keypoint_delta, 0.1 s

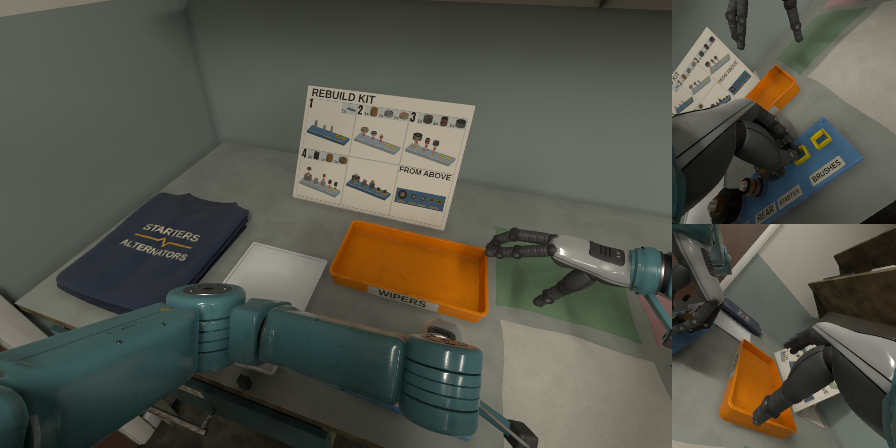R 296 406 336, -49 82 31, -69 -57 44, 96, tips 15 -12 123, 21 106 124, 4 106 125. L 144 485 214, 0 100 0, -36 0 -93, 8, tips 15 -36 124, 21 -58 125, 4 -59 125. Base. Head 20 41. Camera 545, 0 66 75, 100 0 0

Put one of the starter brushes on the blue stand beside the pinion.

Rt500500500i500500500 L500502499503500507497500492t501493499i500505498m500503499 B500500500
